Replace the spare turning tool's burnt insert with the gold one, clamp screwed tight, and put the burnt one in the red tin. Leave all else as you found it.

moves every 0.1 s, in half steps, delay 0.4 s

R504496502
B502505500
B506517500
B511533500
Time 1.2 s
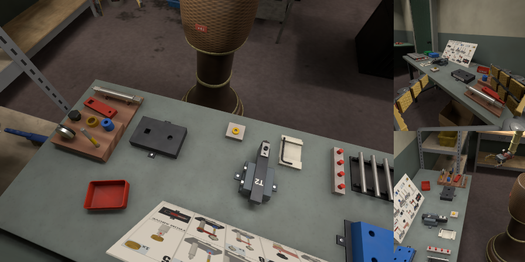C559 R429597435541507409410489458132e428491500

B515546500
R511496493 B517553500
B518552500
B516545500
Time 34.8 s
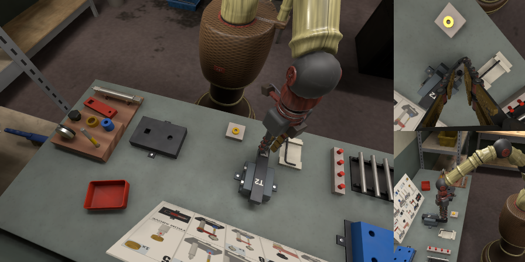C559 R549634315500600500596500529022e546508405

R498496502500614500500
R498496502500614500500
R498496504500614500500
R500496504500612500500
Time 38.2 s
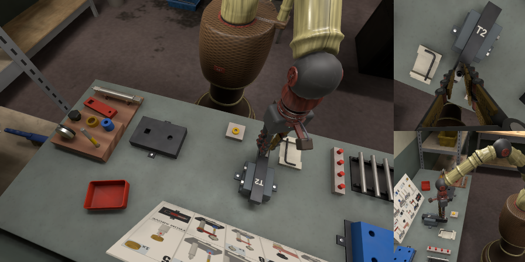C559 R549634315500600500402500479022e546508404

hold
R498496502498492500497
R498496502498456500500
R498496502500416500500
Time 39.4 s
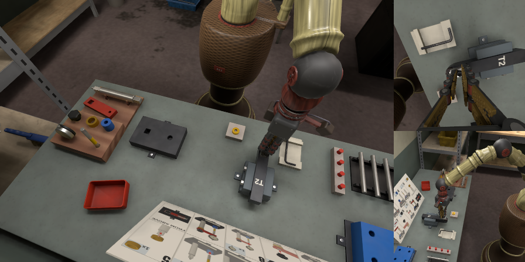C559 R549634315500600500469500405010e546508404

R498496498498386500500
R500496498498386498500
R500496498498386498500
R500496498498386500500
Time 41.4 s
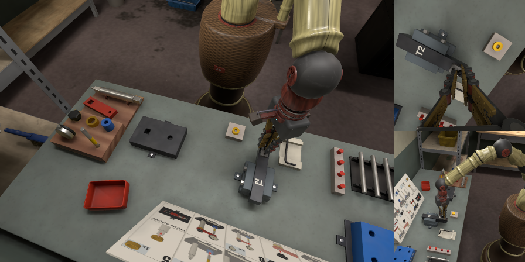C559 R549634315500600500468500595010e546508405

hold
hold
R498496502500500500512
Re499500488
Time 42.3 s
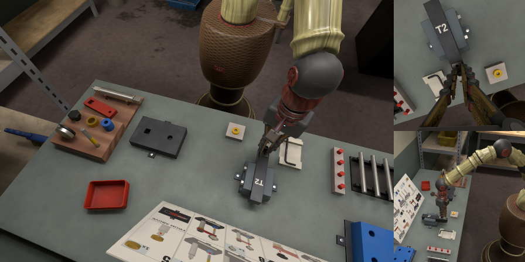C559 R549634315500600501420500560010e546508404

hold
R500496502498524500500
R500496502500564500500
R498496502500598500500
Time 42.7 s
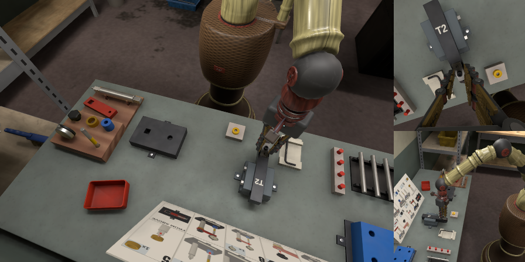C559 R549634315500600500420500560022e546508404

R498496502500610500500
R498496504500612500500
R500496504500612500500
R498496504500612500500
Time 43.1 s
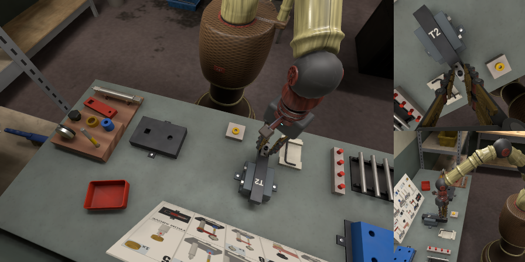C559 R549634315500600500447500585022e546508404

R498496504500612500500
R498496504500614500500
R500498504500614500500
R500498502500612500500
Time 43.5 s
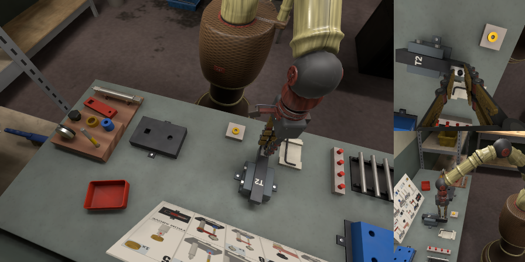C559 R549633315500600500512500599022e546508404

R500496502500612500500
R498496502500612500500
R498496504500612500500
R498496504500612500500
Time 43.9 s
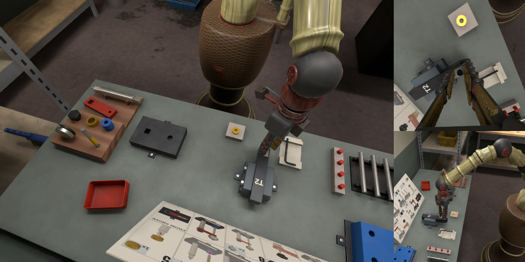C559 R549634315500600500584500555022e546508405

R500496502500612500500
R500496502500612500500
R498496502500612500500
R498496504500612500500
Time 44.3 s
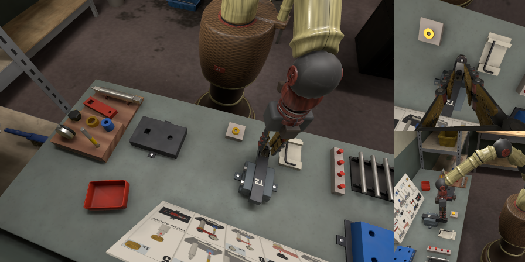C559 R549634315500600500598500481022e546508405

R498494504500612500500
R500496504500612500500
R500496502500614500500
R500496502500614500500
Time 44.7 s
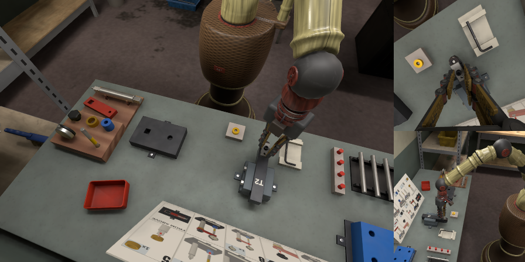C559 R549634315500600500557500418022e546508405

R498496502500612500500
R498496502498612500500
R498496502498612500500
R500496504500612500500
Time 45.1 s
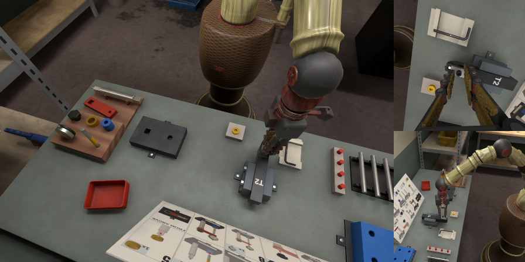C559 R549634315500600501482501402022e546508404

R500496504500612500500
R498496502500590500500
R498496502500548500500
hold
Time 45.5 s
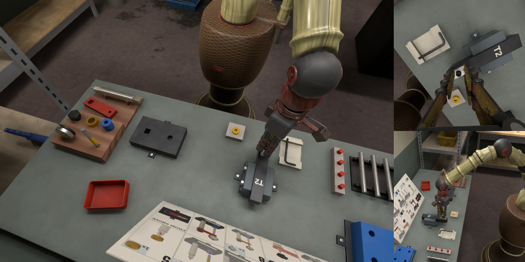C559 R549634315500600500419500442022e546508405

hold
hold
R500496504500500500487
hold
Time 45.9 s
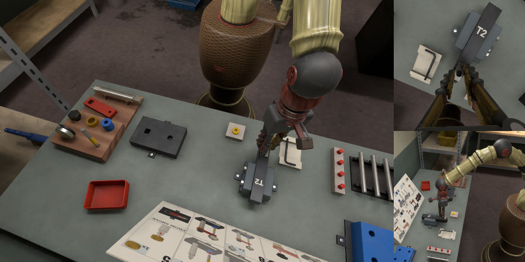C559 R549634315500600500402500479022e546508405

hold
hold
hold
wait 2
R498496502500500500497
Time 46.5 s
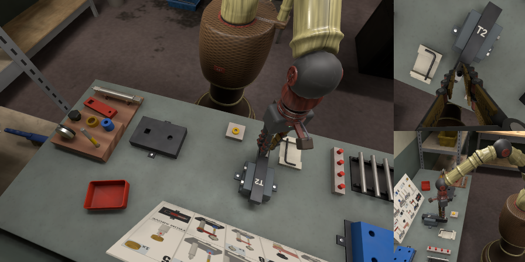C559 R549634315500600500402500479017e546508405

R498494502498476500500
R498494502498434500500
R498494502498398500500
R498494502500384500500
R496494500500382500500
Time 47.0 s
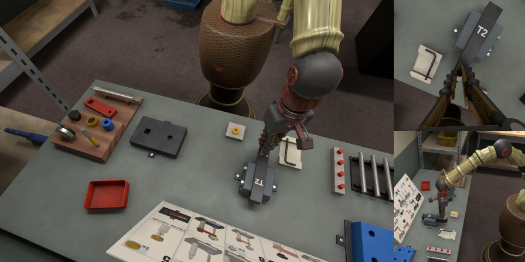C559 R549634315500600500402500478010e546508405

R496494500498384500500
R498494498498384500500
R498494498498382500500
R498494498498382500500
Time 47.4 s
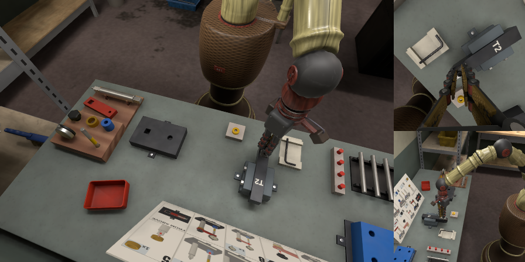C559 R549634315500600500437500422010e546508405

R498494498498382500500
R498494498498382500500
R500494498498382500500
R500494498498384498500
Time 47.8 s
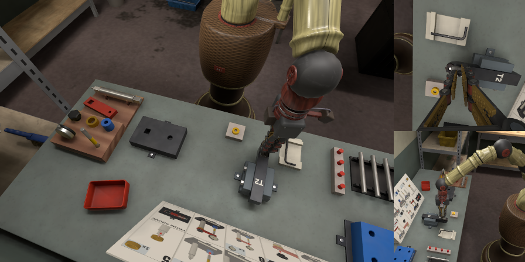C559 R549634316500600501512501401010e546508405

R500494498498384498500
R500494498498382498500
R500494498498382500500
R502494498498382500500
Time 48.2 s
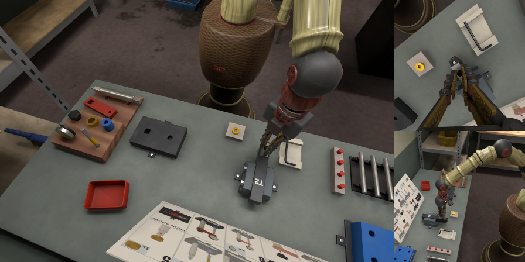C559 R549634316500600501573501432010e546508405

R502494500496382500500
R502494500498382498500
R502494500498382498500
R502494500498384498500
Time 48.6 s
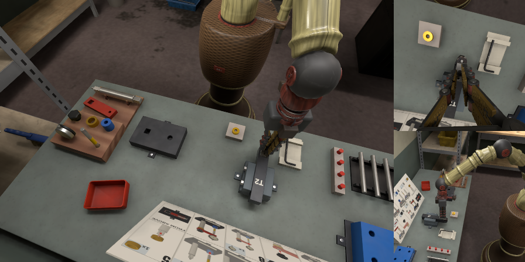C559 R549634315500600501600500505010e546509405

R500494500498384498500
R500494502498382500500
R500494502498382500500
R500494502498384500500
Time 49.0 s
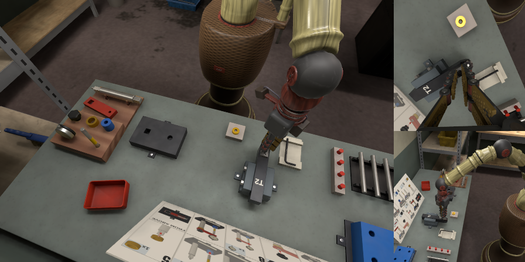C559 R549633315500600501558500581010e546508405

R500494502500384500500
R500494502500384500500
R500494502500384498500
R498494502498408498500
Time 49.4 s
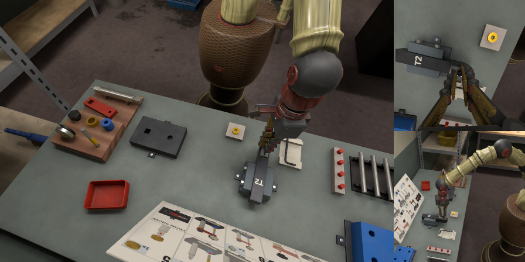C559 R549633315500600500482500598010e546508405

R498496502498450500500
hold
R498496500500498500500
Re499496484
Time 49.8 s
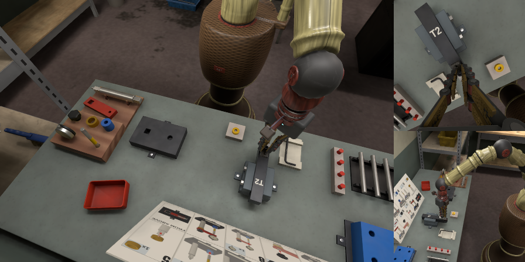C559 R549633315500600501423500564010e546508405

hold
hold
hold
R498496502498502500512
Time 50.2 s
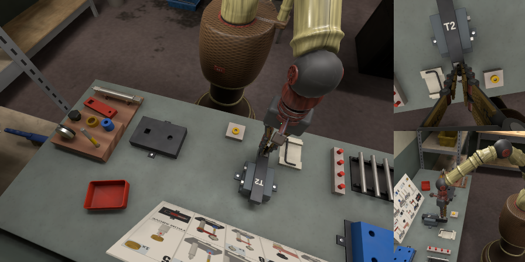C559 R549633315500600500411500545010e546508405

Re501500486
hold
R498496502
hold
hold
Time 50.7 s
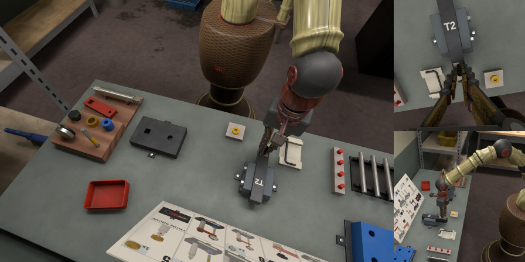C559 R549633315500600500411500545010e546508405

R500496504500506500500
R500496502500544500500
R498496502500586500500
R498496502500610500500
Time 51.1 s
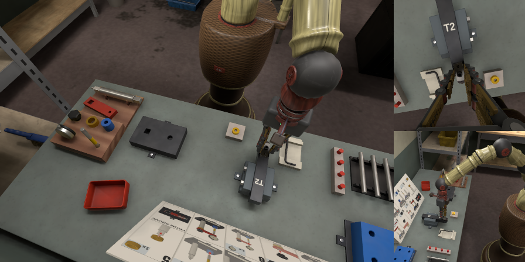C559 R549633315500600500411500546022e546507405

R498496504500616500500
R500496504500616500500
R500496504500616500500
R500496502500616500500
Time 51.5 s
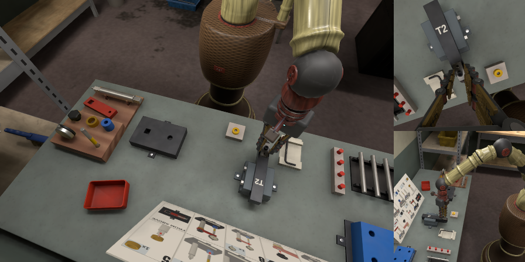C559 R549633315500600500427500568022e546507405

R498496502500616500500
R498498502502616500500
R498498504502618500500
R498496504500618500500
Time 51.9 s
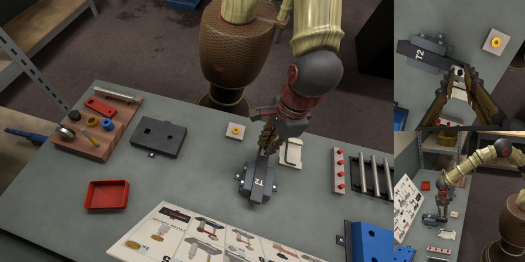C559 R549633315500600500508500600022e546507405

R498496504500616500500
R500496504500616500500
R500496502500616500500
R500496502500616500500
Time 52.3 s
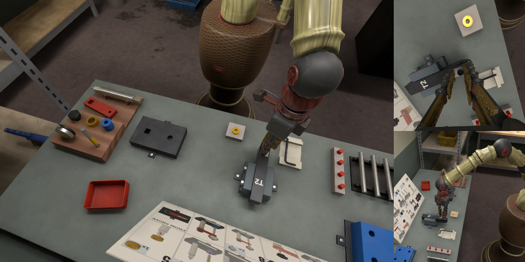C559 R549633315500600500577500563022e546508405

R498496502500616500500
R498496504500616500500
R498494502500616500500
R500494504500616500500
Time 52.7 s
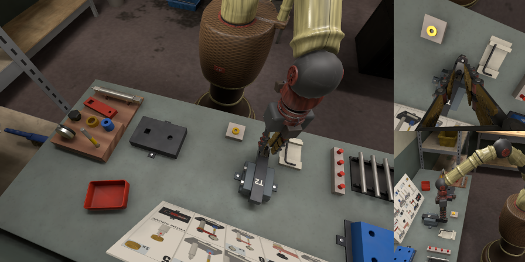C559 R549633315500600500599500489022e546508405

R498496502500616500500
R498498504500616500500
R498496502500616500500
R500496502500616500500
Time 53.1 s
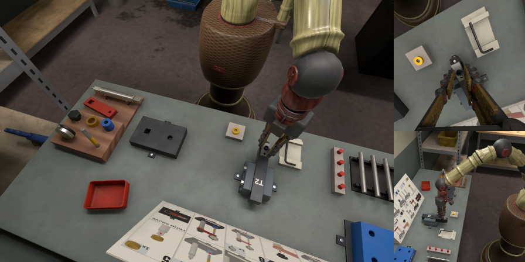C559 R549633315500600500569500428022e546508405

R500496502500616500500
R500496504500616500500
R498496504500618502500
R498496504500618502500
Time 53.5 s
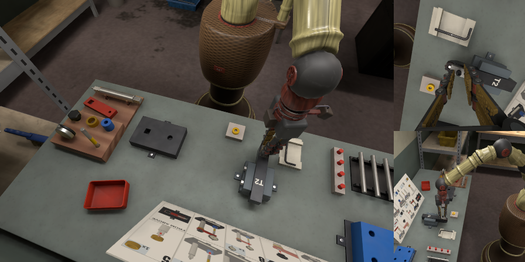C559 R549633315500600500496500400022e546508405

R500496502500608500500
R500496502498572500500
hold
hold
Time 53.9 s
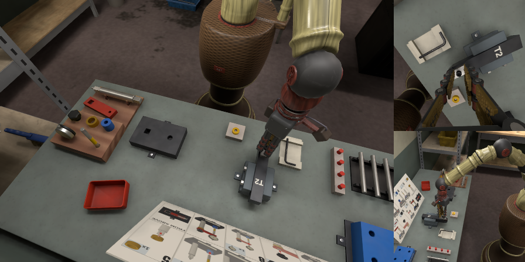C559 R549633315500600500419500442022e546508405

hold
R498496502500500500487
hold
hold
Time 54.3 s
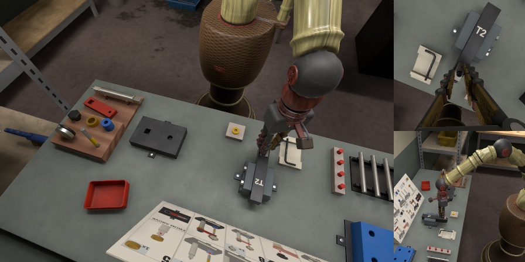C559 R549633315500600500402500480022e546508405

hold
hold
hold
hold
hold
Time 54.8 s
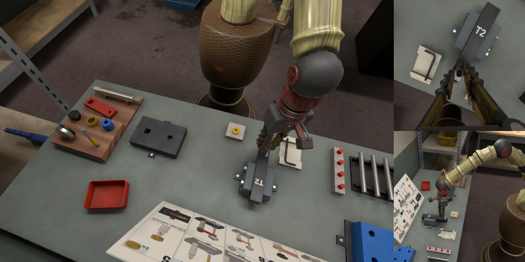C559 R549633315500600500402500480022e546508405

R498496502500492500500
R498494502500458500497
R498494502500420500500
R498494502500396500500
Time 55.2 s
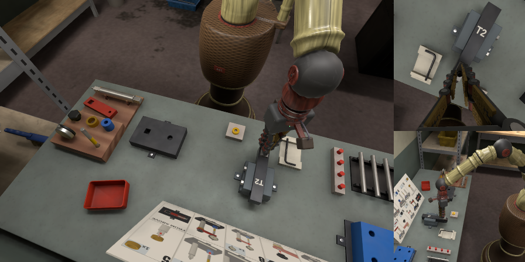C559 R549633315500600500402500480011e546508405

R496494502498390500500
R496494502498388500500
R496494500498388500500
R496494500500388500500
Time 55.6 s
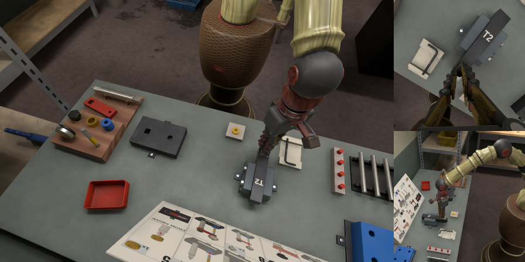C559 R549633315500600500415500447011e546508405

R496494500500390500500
R496494498498390500500
R496494498498390500500
R496494498498388500500
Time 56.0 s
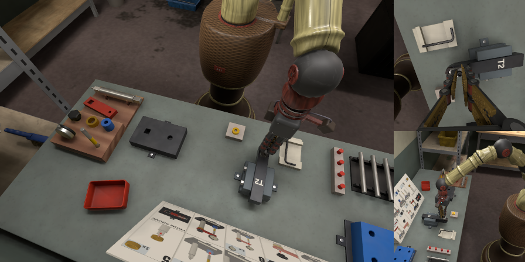C559 R549633315500600500474500403010e546508405

R498494498498388500500
R498496498498388500500
R498496498498396500500
R498496498498432500500
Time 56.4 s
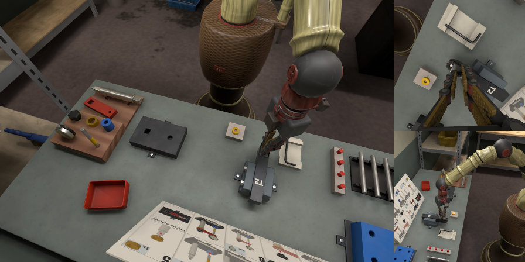C559 R549633316500600500539500408010e546508405

R500494498498470500500
hold
hold
R500494498498500500524
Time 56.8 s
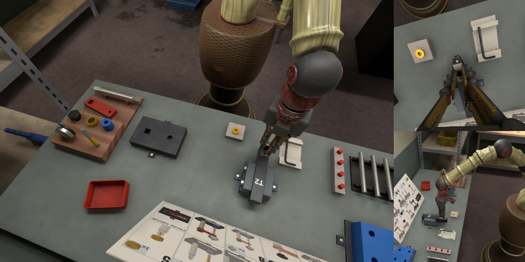C559 R549633316500600501594500465010e546508405

hold
hold
hold
hold
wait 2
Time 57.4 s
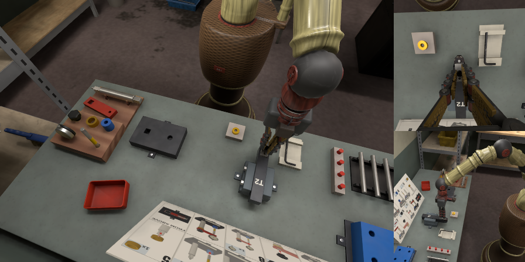C559 R549633315500600501596500471010e546508405

R498496504
Re499498486
hold
R500500502
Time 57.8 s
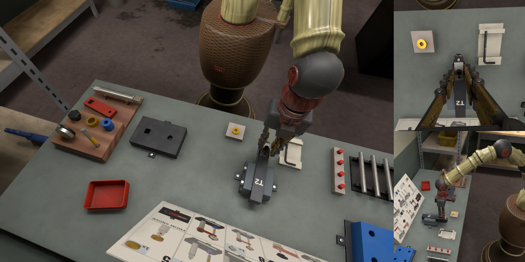C559 R549633315500600500596500471032e546508405

R498512504500502500500
R498520502500504500500
R498518502
hold
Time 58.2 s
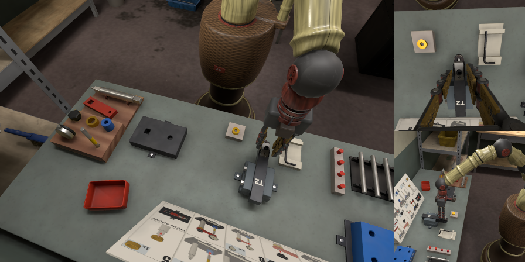C559 R549633315500600500596500471034e546507405

R500496502498500500500
hold
hold
R498496504500500500483
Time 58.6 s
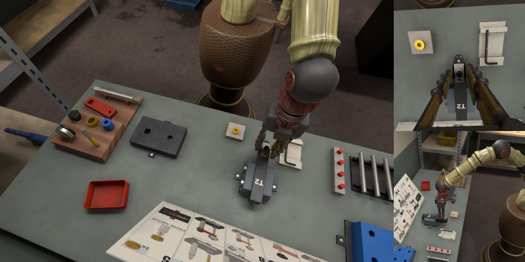C559 R549637314500600500595500469034e546509403

hold
hold
hold
hold
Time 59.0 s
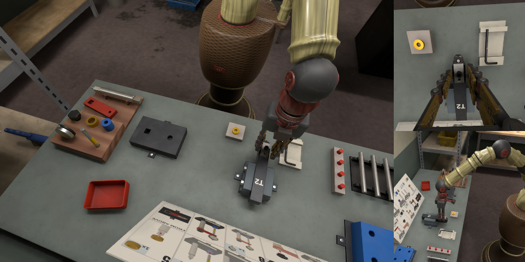C559 R549637315500600500595500469034e546509403

hold
hold
hold
hold
hold
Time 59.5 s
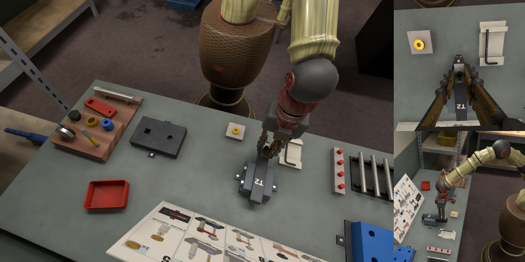C559 R549637315500600500595500469021e546509403

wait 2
R498490502
R498484502
R500476502
R500472504
R500474504
hold
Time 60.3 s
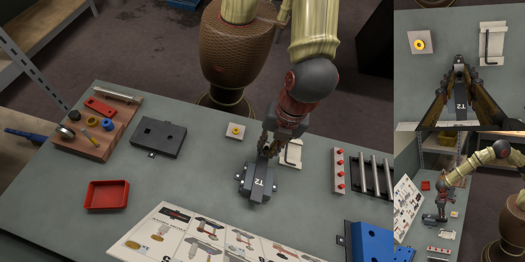C559 R549636315500600500595500469021e546509404

hold
hold
hold
hold
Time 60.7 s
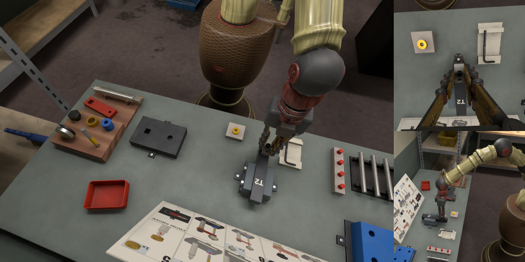C559 R549632315500600500595500469021e546507405

R492494481
R484494455
R479494438
R479498436
R481502445
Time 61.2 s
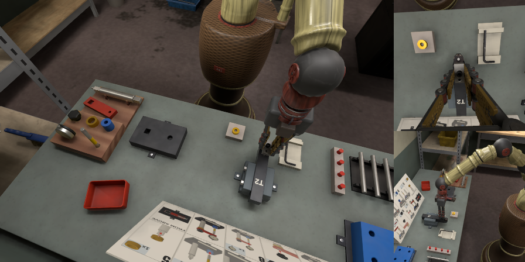C559 R549632315500600500595500469021e546508404

R487506459498498500500
R492510479
R495512492
R498512502
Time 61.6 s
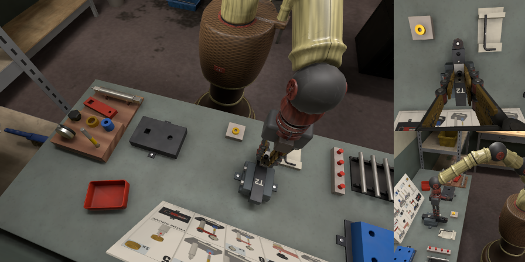C559 R545632304500600501595500469021e545514398

R498510504
R500506502
R500500502
hold
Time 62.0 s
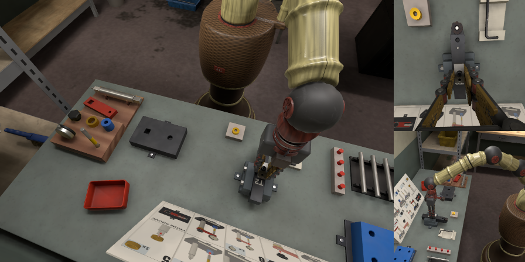C559 R543635298500600500595500470021e544520393

hold
R498496504500500500514
hold
hold
